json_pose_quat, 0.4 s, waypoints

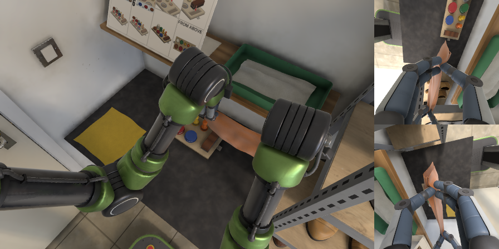R 530 -100 497, 10 1 -99, -99 9 -10, 0, tips 0 -10 144, 12 3 145, -12 2 146. L 529 80 497, 10 0 -99, 99 10 10, 0, tips 0 15 143, 12 1 144, -12 2 145. Base. Camera 210 -66 991, 43 30 -85, 59 -81 1
{"right": {"position": [0.530, -0.100, 0.497], "rotation": [0.040, -0.675, 0.736, -0.033], "gripper": 0.000, "thumb": [0.000, -0.010, 0.144], "index": [0.012, 0.003, 0.145], "middle": [-0.012, 0.002, 0.146]}, "left": {"position": [0.529, 0.080, 0.497], "rotation": [0.039, 0.671, 0.739, 0.033], "gripper": 0.000, "thumb": [0.000, 0.015, 0.143], "index": [0.012, 0.001, 0.144], "middle": [-0.012, 0.002, 0.145]}, "base": [0.000, 0.000, 0.000]}

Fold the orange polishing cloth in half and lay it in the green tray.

{"right": {"position": [0.587, -0.092, 0.580], "rotation": [0.054, -0.667, 0.742, -0.045], "gripper": 0.001, "thumb": [0.000, 0.002, 0.138], "index": [0.012, -0.006, 0.141], "middle": [-0.012, -0.009, 0.141]}, "left": {"position": [0.587, 0.088, 0.580], "rotation": [0.053, 0.664, 0.745, 0.047], "thumb": [0.000, 0.005, 0.139], "index": [0.012, 0.009, 0.140], "middle": [-0.012, 0.010, 0.141]}}
